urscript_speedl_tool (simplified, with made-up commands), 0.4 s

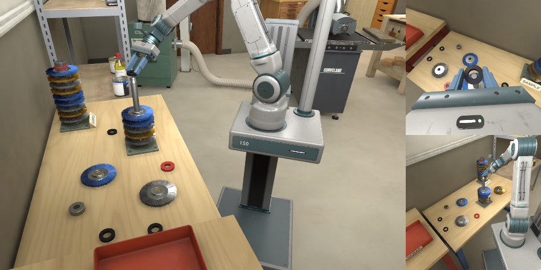R -276 369 1100, -48 64 -60, -78 0 62, 44. Base. Camera 730, 1 52 85, 100 -1 0

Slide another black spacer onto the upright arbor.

speedl(in_tool([-0.024, 0.000, 0.025, 0.00, 0.00, 0.00]), a=5)
rq_move(177)
set_base([0.000, 0.000, 0.000])
